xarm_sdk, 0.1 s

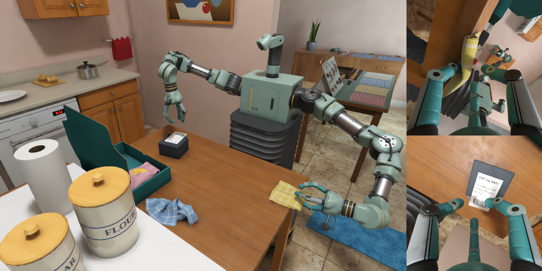R 428 -309 183, 0 18 -98, 0 -98 -18, 45, tips 0 -31 147, 26 15 147, -26 15 147. L 429 335 39, -1 -99 -12, 86 -7 50, 35, tips 0 23 147, 23 -13 147, -24 -14 147. Base. Camera 1215 463 710, -69 -53 -50, -61 80 -1
right.set_servo_cartesian([428.3, -309.5, 183.0, -169.8, -0.1, -0.2])
right.set_gripper_position(270)
right.move_thumb(0.0, -30.7, 146.6)
right.move_index(26.4, 15.5, 146.7)
right.move_middle(-26.2, 15.1, 146.5)
left.set_servo_cartesian([429.2, 335.3, 38.8, 104.1, 59.1, 11.8])
left.set_gripper_position(211)
left.move_thumb(0.0, 23.3, 147.0)
left.move_index(22.7, -13.5, 147.2)
left.move_middle(-23.7, -13.6, 146.9)
base.move(0.0, 0.0, 0.0)

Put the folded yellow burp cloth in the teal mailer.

right.set_servo_cartesian([428.3, -309.3, 183.0, -169.7, -0.1, -0.2])
right.move_thumb(0.0, -30.5, 146.5)
right.move_index(27.0, 15.1, 146.8)
right.move_middle(-26.2, 15.0, 146.6)
left.set_servo_cartesian([429.0, 331.5, 42.2, 104.0, 59.1, 11.7])
left.set_gripper_position(147)
left.move_thumb(0.0, 17.3, 147.0)
left.move_index(17.7, -9.5, 147.2)
left.move_middle(-18.7, -10.6, 146.9)
base.move(0.1, 0.0, 0.0)
